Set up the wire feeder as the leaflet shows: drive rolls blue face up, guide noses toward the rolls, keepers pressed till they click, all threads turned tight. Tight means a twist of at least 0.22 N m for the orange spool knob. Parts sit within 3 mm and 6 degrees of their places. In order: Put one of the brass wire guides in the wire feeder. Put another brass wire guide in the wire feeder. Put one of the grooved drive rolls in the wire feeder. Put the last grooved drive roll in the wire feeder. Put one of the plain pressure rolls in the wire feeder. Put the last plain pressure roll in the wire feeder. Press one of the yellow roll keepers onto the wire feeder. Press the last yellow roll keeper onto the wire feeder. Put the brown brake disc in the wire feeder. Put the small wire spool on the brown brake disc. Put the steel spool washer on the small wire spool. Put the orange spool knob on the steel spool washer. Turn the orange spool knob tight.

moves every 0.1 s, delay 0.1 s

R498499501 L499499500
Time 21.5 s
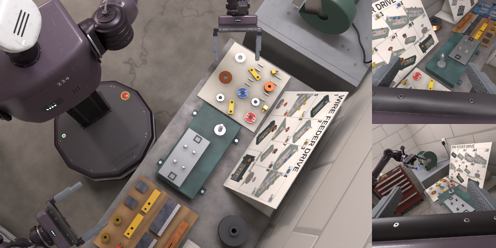C577 R442752256582507557551537423110e317768251 L539773361502550413400507502110e469758446

B499501505
R499500500 B497504518
B493508534
B490511548
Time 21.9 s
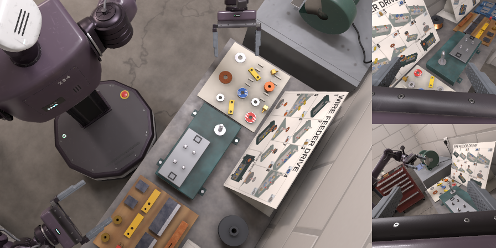C577 R446753258579507560554538425110e319768251 L539772367505550414400507498110e467758449

B488514559
B488515565
L499500501 B487515564
B488513559
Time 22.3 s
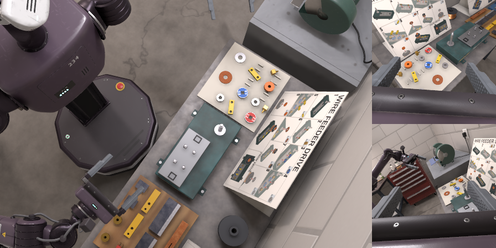C577 R465752279567507574567537436110e340768247 L537773403521550416402507480110e451758468

B490511549
B493508536
B497504519
hold
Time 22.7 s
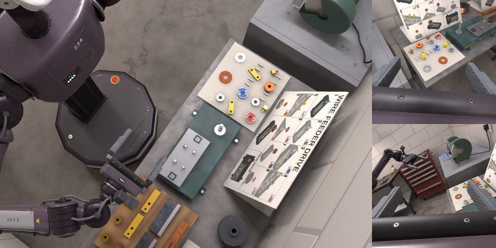C577 R476752295556507582575537445110e359768246 L530773428532550419406507467110e435759482

hold
hold
hold
hold
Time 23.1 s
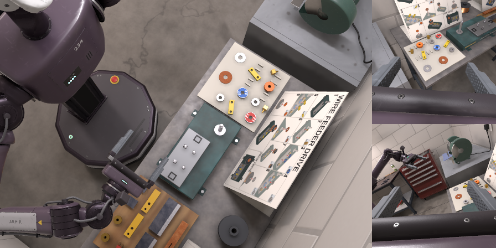C577 R477753294556507582575538446110e360768246 L530773427532550419406507467110e434758482

hold
hold
hold
hold
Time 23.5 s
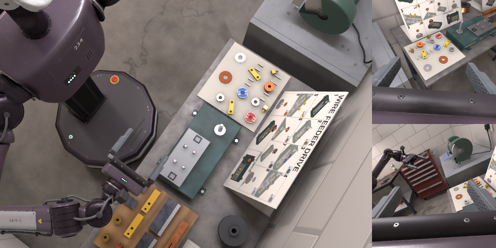C577 R477753295556507582575537445110e360768246 L530773427532550419406507467110e434758482

R498499500
R496503498498500500500 L501502498501500500500
R493509493495499501500 L506506492502500501500
R489517485491499501500 L513512485504500502500
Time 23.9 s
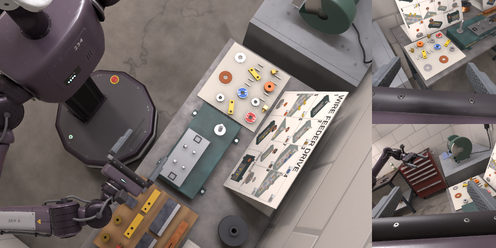C577 R476754294556509582575536445110e360767246 L531774426532551420406507467110e435758482

R485525478487499502500 L521518478507500503500
R482531474484498503500 L525522474508500503500
R481533473483497503500 L527524472509500503500e539494498
R480535473482498503500 L528526471509500504500
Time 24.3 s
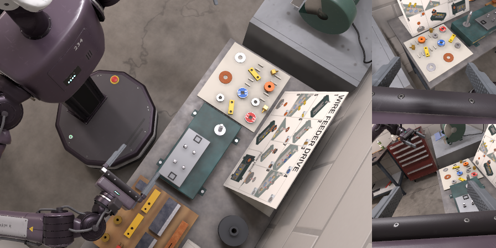C577 R470766284554528580575527440110e356760246 L541782416529560425405505468110e446755483

R480536473482498503500 L528526471509499504500
R480537473482498503500 L527528472509499504460
R481537474482497503500 L527528472509500504460
R482537474482497503500 L527529472509500503460
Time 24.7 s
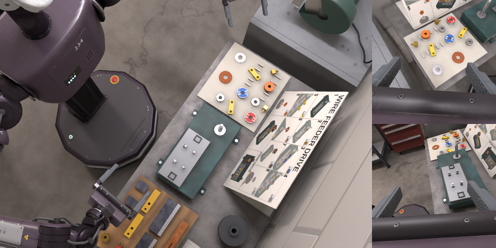C577 R461782272550551570576513437110e353755245 L554795403524572435405503468110e465750480

R484535476483498503500 L527530473509500503500
R486528481486499502500 L526530474509500504460
R490519487490499501500 L525531474509499504460
R493511492494499501500 L525532475510499503460
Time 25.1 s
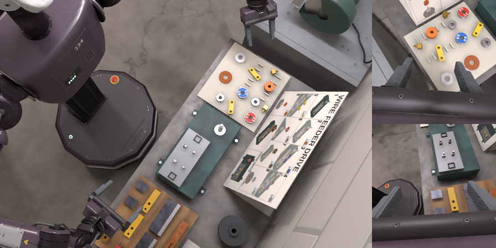C577 R455796262546567558578501437110e352753246 L566809391519581445405502469070e486746469

L525532475510500503460
R499500500 L524530476509500503462e538497455
R499500501 L522528478508500503500e533497453
L517522483506500502500
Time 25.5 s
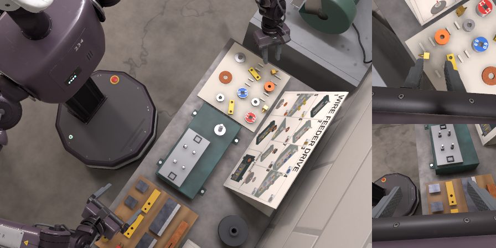C577 R455798260545569556578500438110e352753246 L578823380514589457405501469030e503744452

L510517490504499501500
L504510496
L500504499501500500500
hold
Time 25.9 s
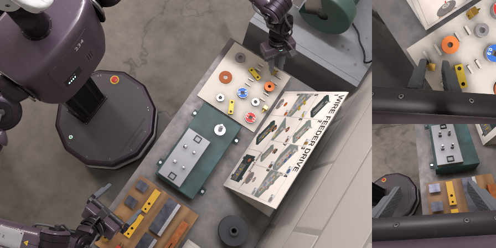C577 R454798260545569556578500438110e351752246 L582830376513592462405500469025e510745440

hold
hold
hold
hold
hold
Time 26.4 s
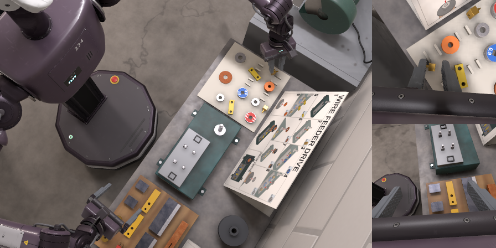C577 R454798260545569556578500438110e351752246 L582830376513592462405500469025e510745439

hold
R498499501 L499498501
L498498501
L498498501
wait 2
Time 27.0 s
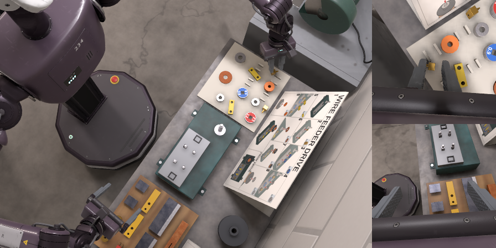C577 R454798261545569556578500438110e351752246 L582830376513592462405500469025e510745439

hold
L500506501499501500500
L500514501499502500500
L500517501500503500500
L500516501
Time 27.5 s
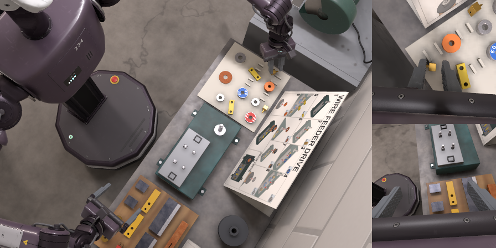C577 R454798261545569556578500438110e351752246 L582834376512591461404500471025e511746439

L500514500
L499512501
L498506501
L499501501
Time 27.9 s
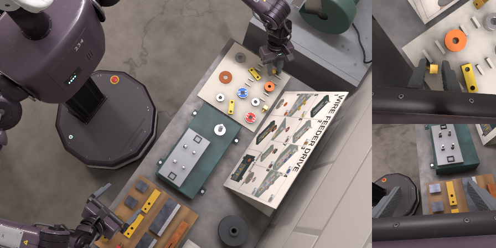C577 R454798261545569556578500438110e351752246 L582840376511592461404500472025e511749436

hold
L499499500500500500475
hold
hold
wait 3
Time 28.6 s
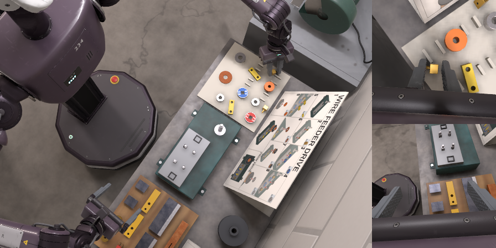C577 R454798261545569556578500438110e351752246 L582840376511592461404500472025e511749436

hold
hold
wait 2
L499490500
L498478500
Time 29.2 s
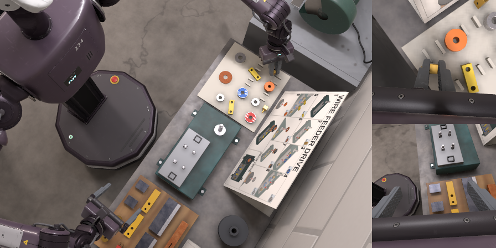C577 R454798261545569556578500438110e351752246 L582840376511592461404500472013e511749436

L496466497
L491459492500498500500
L482459483500496500500
L475463475500494500500
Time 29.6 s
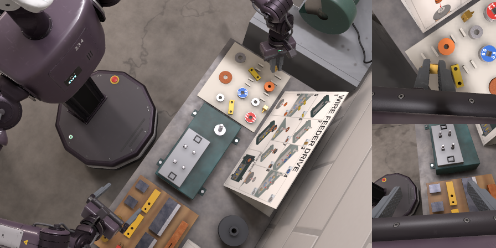C577 R454798261545569556578500438110e351752246 L580825374512591461405500470013e510744440

L472466472500493500500
L471467471500493500500
L470470469500493501500
L468474467500493501500
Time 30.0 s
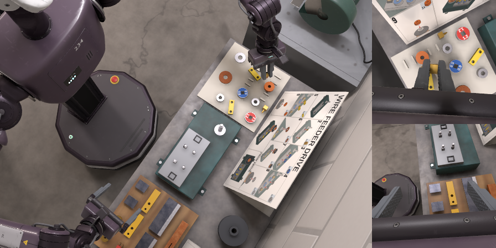C577 R454798261545569556578500438110e351752246 L568810361517591463408501460013e508741444

L466479466500493500500e505491488
L465483465500493500500e507491483
L465487464500493500500e509493477
L465490463499493500500e509493475
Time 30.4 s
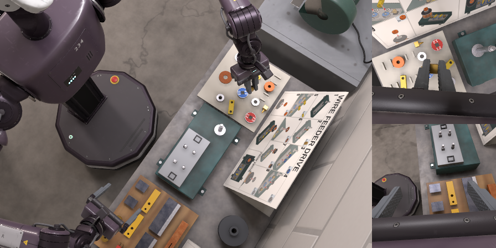C577 R454798261545569556578500438110e351753246 L553801345520591465413500450013e510737439

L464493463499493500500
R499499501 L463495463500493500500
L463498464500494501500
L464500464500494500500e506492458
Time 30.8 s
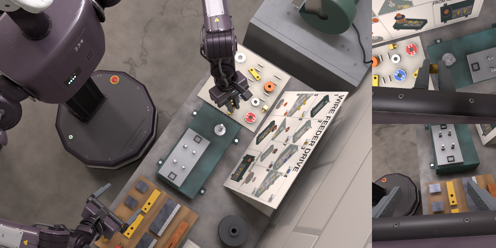C577 R454798260545569556578500438110e351753246 L537799328524591467419500441013e514735427

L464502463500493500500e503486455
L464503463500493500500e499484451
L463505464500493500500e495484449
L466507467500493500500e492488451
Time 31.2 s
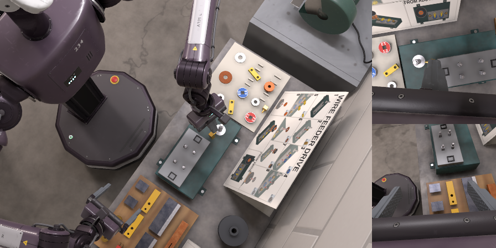C577 R454798260545569556578500438110e351753246 L521800312527592470426500433000e515729407

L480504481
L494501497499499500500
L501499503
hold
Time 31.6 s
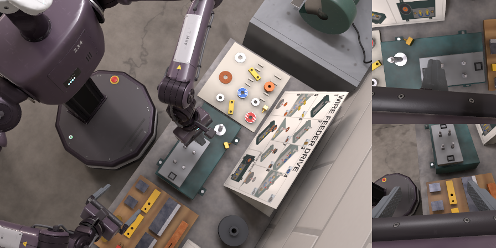C577 R454798260545569556578500438110e351753246 L514802304529591471429500429000e513726394

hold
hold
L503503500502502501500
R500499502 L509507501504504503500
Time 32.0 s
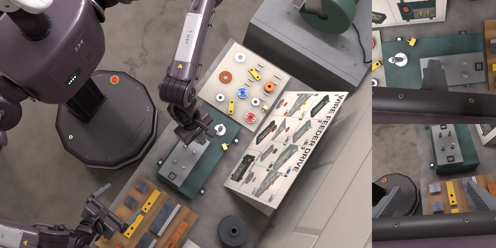C577 R454798260545569556578500438110e351753246 L514802304528591471429500430000e513726394

L515511501506506504500
L518515500507509505524
L520518499509510507500
L521520500510511507500e494502476
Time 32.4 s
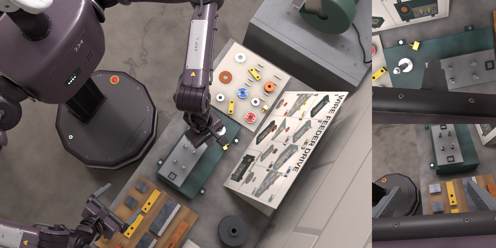C577 R454798261545569556578500438110e351753246 L521808304519596478421502438000e513728392

L520521500510511507500e490498469
L520521500510511507500
L519520500509510506500
L516519501508509505500
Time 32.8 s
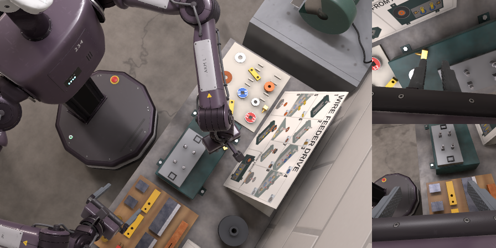C577 R454798260545569556578500438110e351753246 L531818303505600492412501452024e509729380

L511515502506506504500
R499499502 L506511501503504502500
L502506502
hold
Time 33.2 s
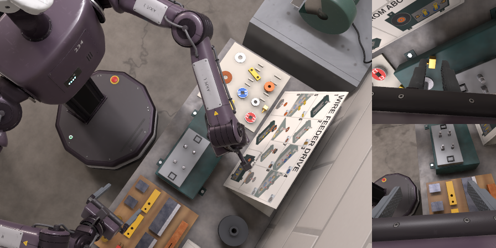C577 R454798260545569556578500438110e351753246 L535824302500600500408500460024e504734369

hold
L499499501
L499500501
L499506502
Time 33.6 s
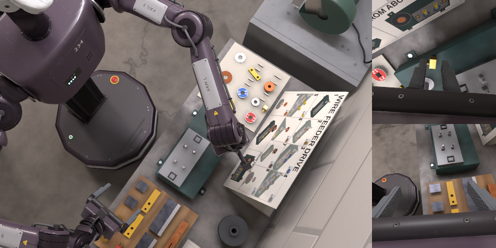C577 R454798260545569556578500438110e351753246 L535824303500600500408500460024e504734369

L499513504
L499516504500501500500
L499516503
L499514502
